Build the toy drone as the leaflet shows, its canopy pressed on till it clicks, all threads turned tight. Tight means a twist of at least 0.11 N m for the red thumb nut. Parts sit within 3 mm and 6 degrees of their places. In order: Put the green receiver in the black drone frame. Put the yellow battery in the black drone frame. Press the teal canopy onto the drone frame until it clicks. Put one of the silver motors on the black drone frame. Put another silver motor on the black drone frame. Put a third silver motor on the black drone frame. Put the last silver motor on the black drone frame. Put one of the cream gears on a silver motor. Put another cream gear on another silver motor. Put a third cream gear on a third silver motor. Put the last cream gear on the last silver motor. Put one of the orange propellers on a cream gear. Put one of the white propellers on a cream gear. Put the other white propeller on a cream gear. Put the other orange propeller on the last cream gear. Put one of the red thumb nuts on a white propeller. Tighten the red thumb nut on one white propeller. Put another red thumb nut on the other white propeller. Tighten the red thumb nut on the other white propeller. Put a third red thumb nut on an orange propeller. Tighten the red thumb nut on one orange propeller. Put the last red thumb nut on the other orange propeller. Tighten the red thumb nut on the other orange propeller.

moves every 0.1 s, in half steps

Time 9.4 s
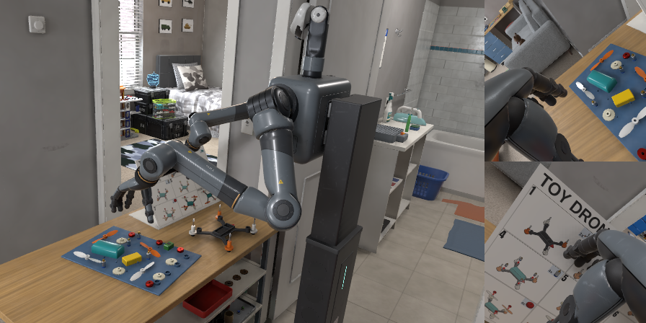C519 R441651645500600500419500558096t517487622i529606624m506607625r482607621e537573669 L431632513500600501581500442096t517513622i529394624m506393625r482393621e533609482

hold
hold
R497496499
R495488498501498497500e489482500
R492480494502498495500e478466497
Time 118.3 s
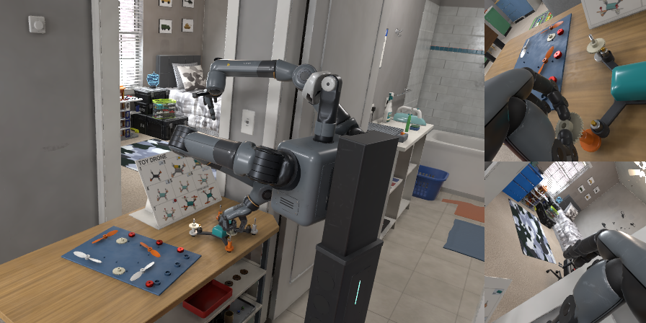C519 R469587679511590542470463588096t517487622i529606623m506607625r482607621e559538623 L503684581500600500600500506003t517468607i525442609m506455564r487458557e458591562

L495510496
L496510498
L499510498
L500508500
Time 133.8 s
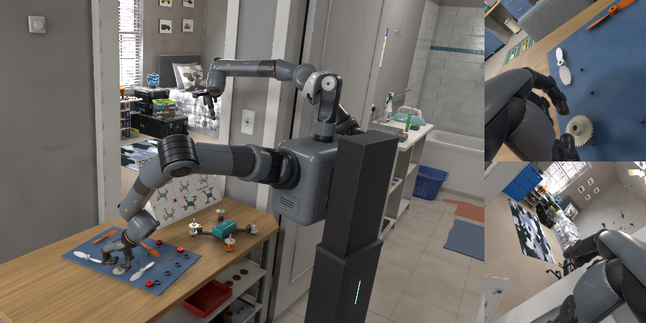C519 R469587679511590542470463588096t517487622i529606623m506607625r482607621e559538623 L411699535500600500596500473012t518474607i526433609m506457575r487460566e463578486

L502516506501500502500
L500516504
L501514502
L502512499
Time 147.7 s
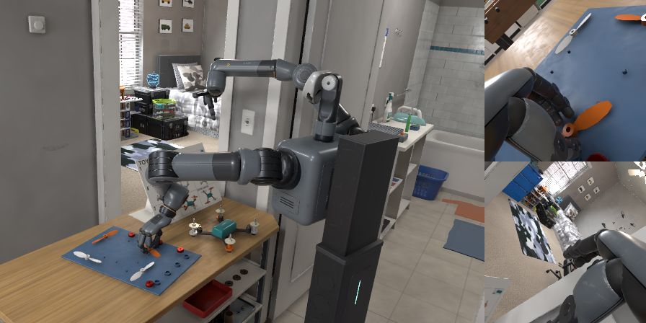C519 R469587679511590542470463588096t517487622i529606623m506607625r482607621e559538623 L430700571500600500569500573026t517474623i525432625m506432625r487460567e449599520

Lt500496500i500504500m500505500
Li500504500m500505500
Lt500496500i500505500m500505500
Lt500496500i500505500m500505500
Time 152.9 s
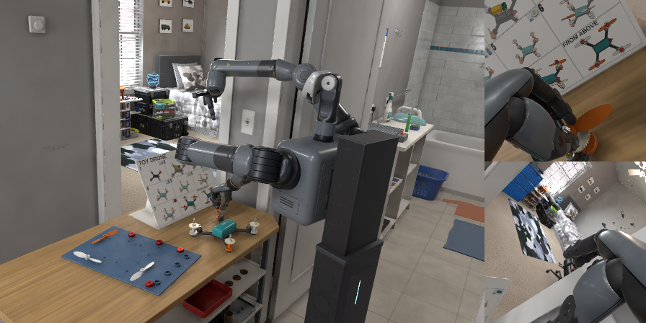C519 R469587679511590542470463588096t517487622i529606623m506607625r482607621e559538623 L490687644499600505588503452008t516468623i524443625m506443625r486457557e461600568

L500502500
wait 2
Lt501494499i500503499m500503499
Lt500501500i500501500m500501500
Li500499500m500499500
Lt500501500i500498500m500498500
L500498500t500501500i500497500m500497500
L499492498t500502500i500497500m500497500
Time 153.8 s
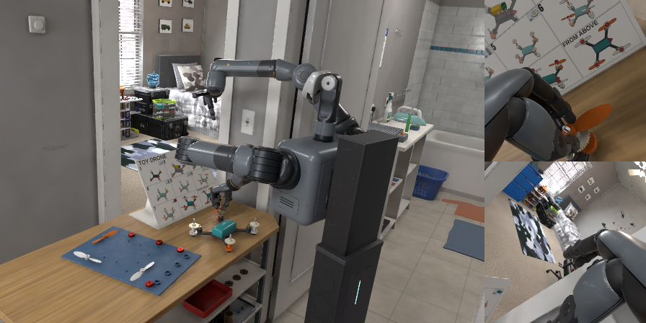C519 R469587679511590542470463588096t517487622i529606623m506607625r482607621e559538623 L490687644499600505588503452014t516470624i525440625m506441625r486457557e461601568

L496478493t500507500i501491500m500490500r500501504
L490468480t501505500r500501505
L475470452t501502500m500494500r500501505
L458478425499498498500i500498500r500501505
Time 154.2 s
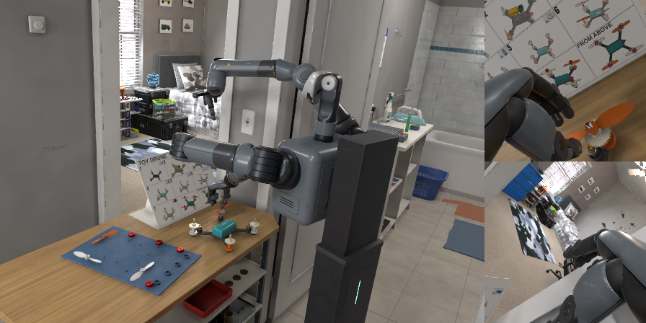C519 R469587679511590542470463588096t517487622i529606623m506607625r482607621e559538623 L486681637499600505588503452027t517475624i525432625m506432625r487458562e458596563

L445486405r500501504
L440490394497498499500r500501504
L437496388
L437500388497496499500
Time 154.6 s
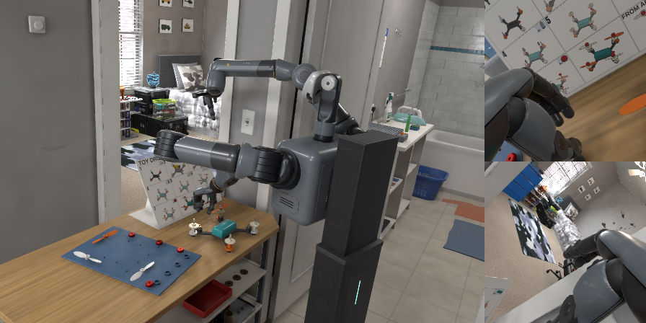C519 R469587679511590542470463588096t517487622i529606623m506607625r482607621e559538623 L473679613500600505589502454026t517475624i525432625m506432625r487460566e450589540

L437502388496496500500
L437502388
L437506388497498499500
L439508387497496499500
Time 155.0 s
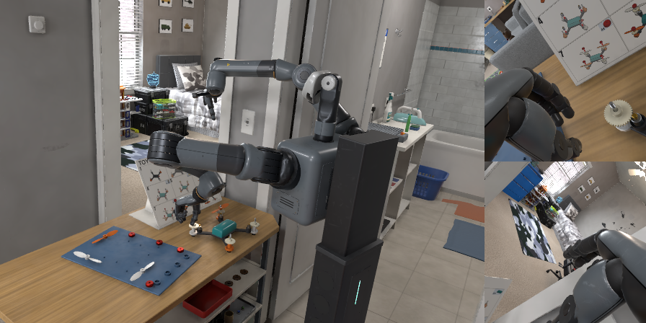C519 R469587679511590542470463588096t517487622i529606623m506607625r482607621e559538623 L461680592500600503589501455026t517475624i525432625m506432625r487460566e451583512

L438508386
L437510388498496501500
L437514388496496500500
L439516387
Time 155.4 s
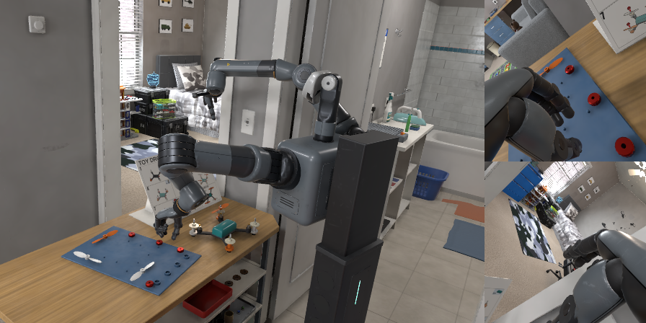C519 R469587679511590542470463588096t517487622i529606623m506607625r482607621e559538623 L446683564500600501591501458026t517475624i525432625m506432625r487460567e462577488

L439520387497498499500
L439524392497496499500
L446528404
L457532421498498501500
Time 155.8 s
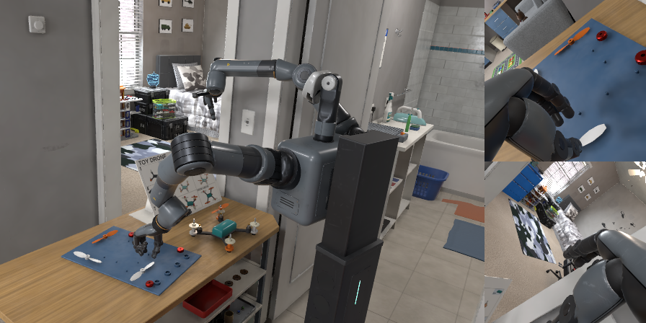C519 R469587679511590542470463588096t517487622i529606623m506607625r482607621e559538623 L434688542500600500591500459026t517475624i525432625m506432625r487460567e473573477

L472534449
L485534476
L494522494
L500506500
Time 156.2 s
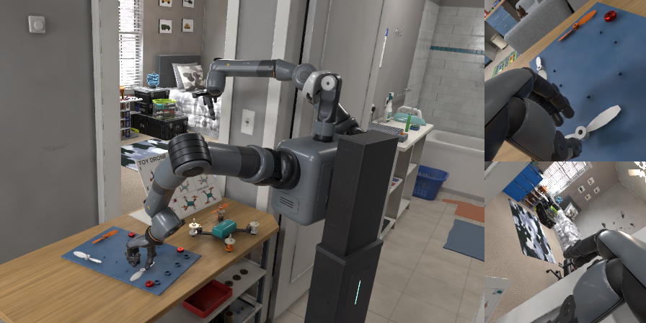C519 R469587679511590542470463588096t517487622i529606623m506607625r482607621e559538623 L431694537500600500591500460026t517475624i525432625m506432625r487460567e471574478

hold
hold
hold
hold
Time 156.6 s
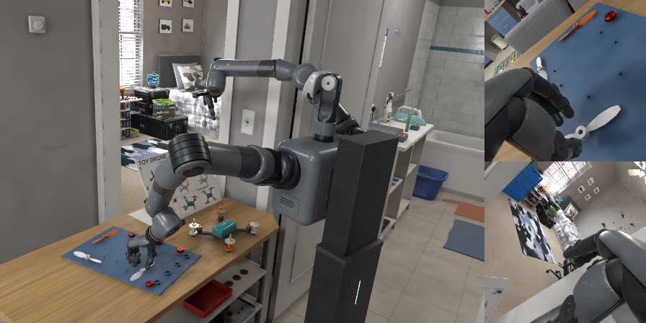C519 R469587679511590542470463588096t517487622i529606623m506607625r482607621e559538623 L431694537500600500592500460026t517475624i525432625m506432625r487460567e471574478

L500506504
L502514506
L502518506
L502518506500502500500
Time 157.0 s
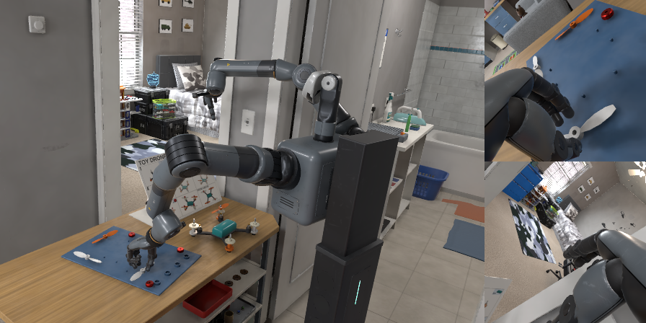C519 R469587679511590542470463588096t517487622i529606623m506607625r482607621e559538623 L431697538500600500591500460026t517475624i525432625m506432625r487460567e469576480

L502516503
L501514502
L500510500
L500506500
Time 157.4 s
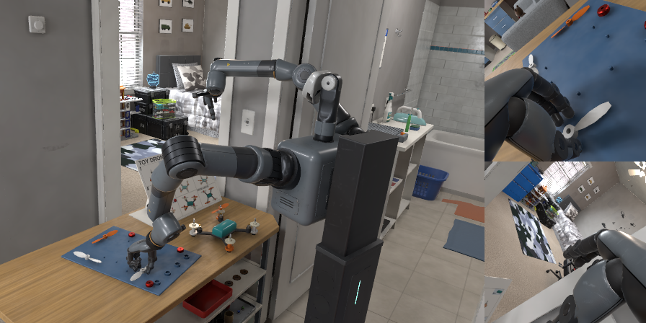C519 R469587679511590542470463588096t517487622i529606623m506607625r482607621e559538623 L431699538500600500591500459026t517474624i525432625m506432625r487460567e467577481

L502506499
hold
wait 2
L500502500t500496500i499506500m500506500
hold
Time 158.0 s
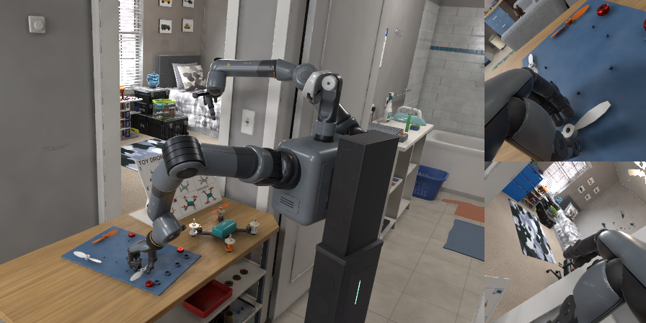C519 R469587679511590542470463588096t517487622i529606623m506607625r482607621e559538623 L431699538500600500591500459024t517473624i525433625m506433625r487460567e467577481

Lt500496500i499507499m500506499
Lt500495500i499507500m500506500
Lt500495500m500506500
Lt500494500i500505500m500505500
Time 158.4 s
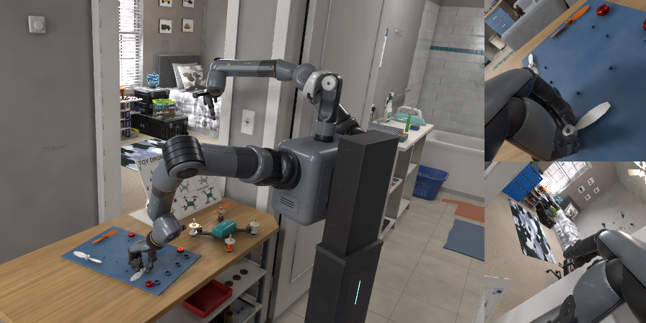C519 R469587679511590542470463588096t517487622i529606623m506607625r482607621e559538623 L432699538500600500591500459013t516470624i525441625m506441625r487460567e467577481

L497502499t500493499i499507499m500506499
Lt501496499i500503499m500502499
Lt501492497i500504498m500503498r500500499
L498500501t501487496i500504498m500504497r500500497
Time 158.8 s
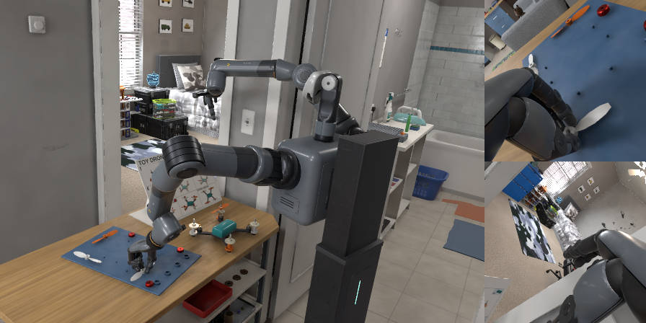C519 R469587679511590542470463588096t517487622i529606623m506607625r482607621e559538623 L431699538500600500591500459010t517470624i524444625m506443625r487460566e467577481

L500486500i500505498
L502466503m500505498r500500497
L511446517r500500497
L519436533e532486473
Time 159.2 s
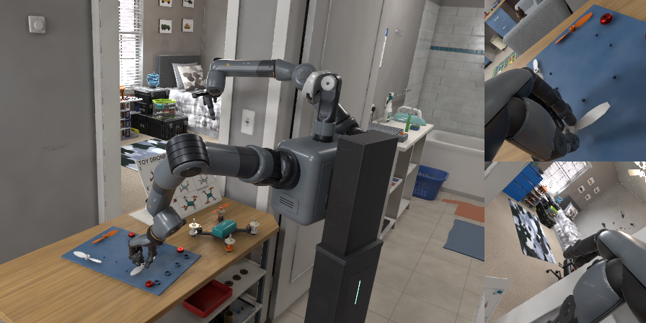C519 R469587679511590542470463588096t517487622i529606623m506607625r482607621e559538623 L432693540500600500591500459009t516468623i524443625m506443625r487459563e471574478

L532436558500502500500r500500497
L543442584502506499500
L550454594499506498500r500500497
L552462602500506500500
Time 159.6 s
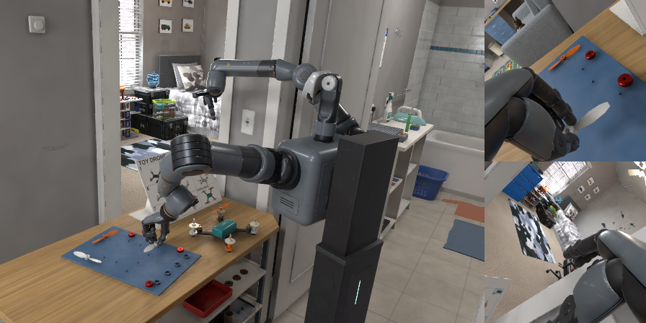C519 R469587679511590542470463588096t517487622i529606623m506607625r482607621e559538623 L441680556500600500590500456009t516468623i524443625m506443625r487459559e471574478

L554468605500508500500
L555474607500508500500r500499499
L557480606502508499500
L557486606502508499500e446516602
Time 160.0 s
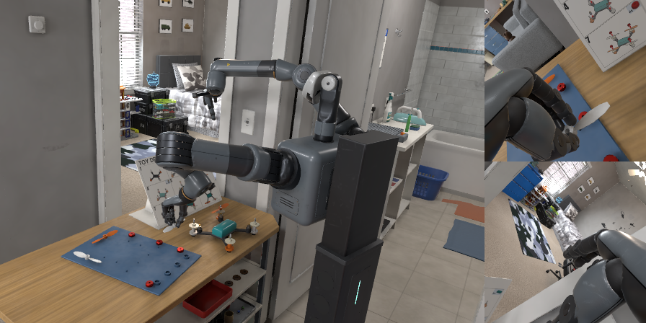C519 R469587679511590542470463588096t517487622i529606623m506607625r482607621e559538623 L453674579500600500587500451009t516468623i524443625m506443625r487459558e459577493

L555492607500508500500r500499499e451514614
L556498604501508502500e461518619
L550508591503506501500e474522606
L541518573502504499500
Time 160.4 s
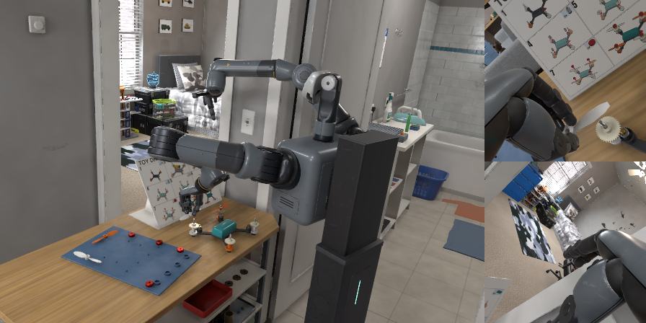C519 R469587679511590542470463588096t517487622i529606623m506607625r482607621e559538623 L464674601500600500584500446009t516468623i524443625m506443625r486458557e450581518

L525526543
L509530518500502500500
L502520503
hold
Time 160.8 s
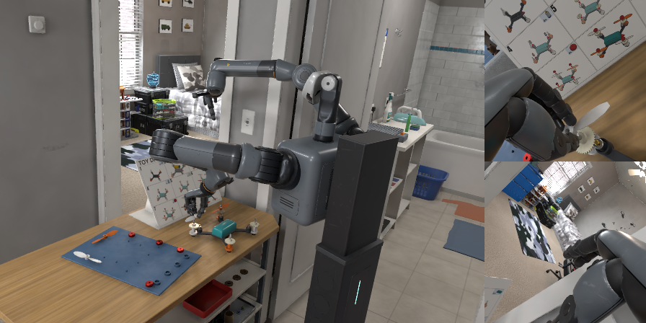C519 R469587679511590542470463588096t517487622i529606623m506607625r482607621e559538623 L468680607500600500584500445009t516468623i524443625m506443625r486458557e449585527

hold
L500500500
hold
L497504502
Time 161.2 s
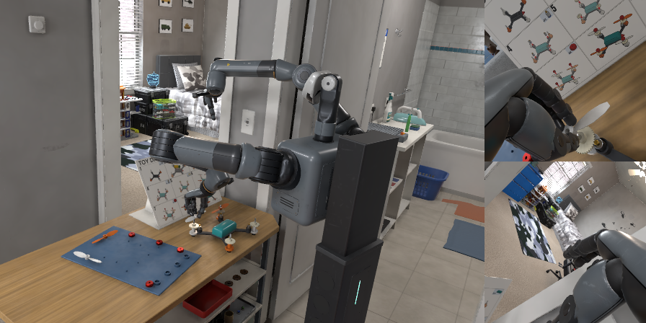C519 R469587679511590542470463588096t517487622i529606623m506607625r482607621e559538623 L468680607500600500584500445009t516468623i524443625m506443625r486458557e449585527

L494508502
L494510499
L494510499
L494510499
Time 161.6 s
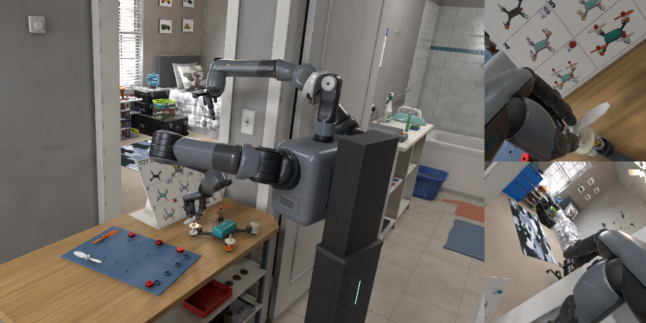C519 R469587679511590542470463588096t517487622i529606623m506607625r482607621e559538623 L466682607500600500584500445009t516468623i524443625m506443625r486458557e449586527

L494510499
L497510499
L500510500t502491498r500499500
Lt501492498i500504499m500504498
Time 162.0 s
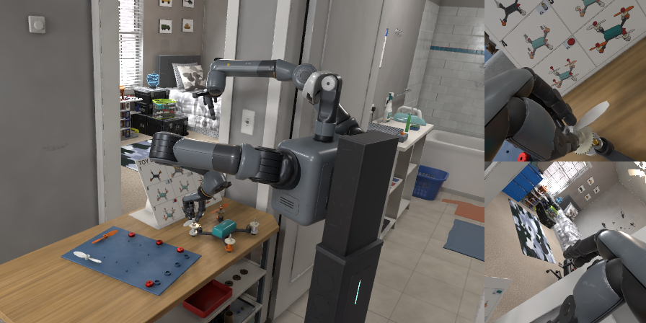C519 R469587679511590542470463588096t517487622i529606623m506607625r482607621e559538623 L466684607500600500584500445009t517469624i524443625m506443625r486457557e449587528

hold
hold
L502506499
L503510501
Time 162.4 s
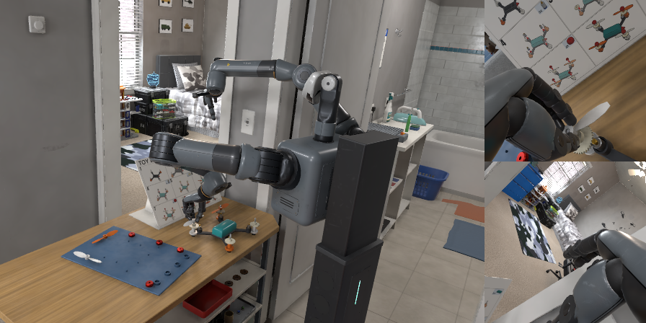C519 R469587679511590542470463588096t517487622i529606623m506607625r482607621e559538623 L466685607500600500584500445009t517469624i524443625m506443625r486457557e449588528

L503512501
L500512500
L500508500
L500504500
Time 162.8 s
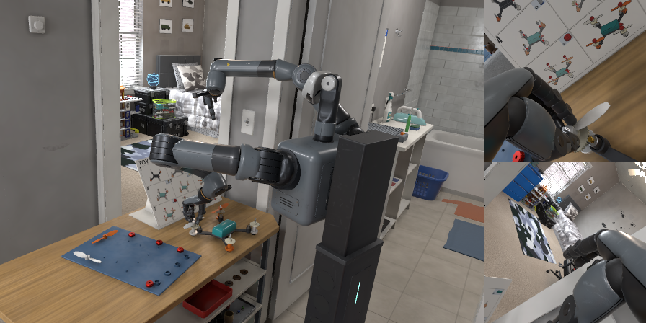C519 R469587679511590542470463588096t517487622i529606623m506607625r482607621e559538623 L466687607500600500584500445009t517469624i524443625m506443625r486457557e449589529

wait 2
Lt501491497i500505498
Lt501490497m500505498
Lt501492498i500504499m500504499
Lt500497500i500501500m500501500
Lt500501500i500499500m500499500
Lt500501500i500498500m500499500
Lt500502500i500498500m500498500
L500498500t500502500i500497500m500497500
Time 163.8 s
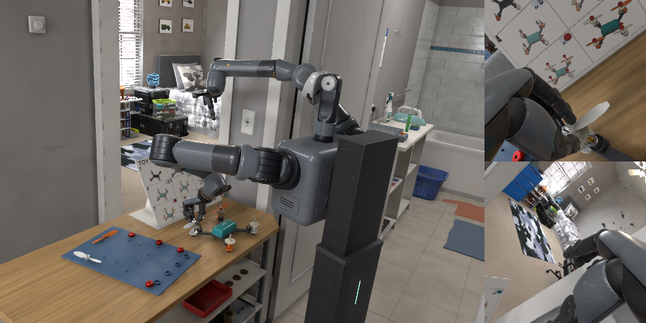C519 R469587679511590542470463588096t517487622i529606623m506607625r482607621e559538623 L466687607500600500584500445013t516471624i525441625m506441625r486457557e449589529

L500490500t500506500i501493500m500492500r500501501
L495478496501498502500i501491500m500491500r500501505
L484468489501494502500t500503500
L460468473500482500500t500499500m500497500r500501505
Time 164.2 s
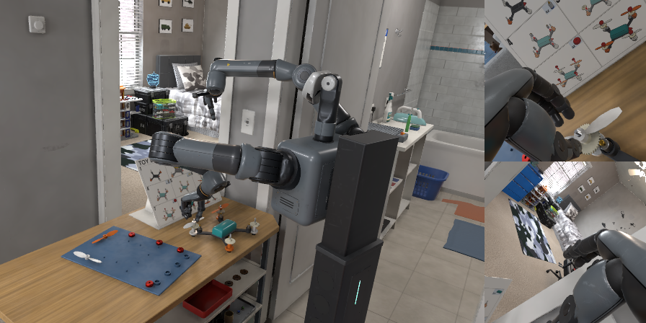C519 R469587679511590542470463588096t517487622i529606623m506607625r482607621e559538623 L463682605500600501586501448027t516476624i525432625m506432625r487458561e449587526

L433476457499468498500t500499500r500501505
L413486444502454499500r500501504
L401492437502444499500r500501503
L397496435500438500500r500501502e506490468
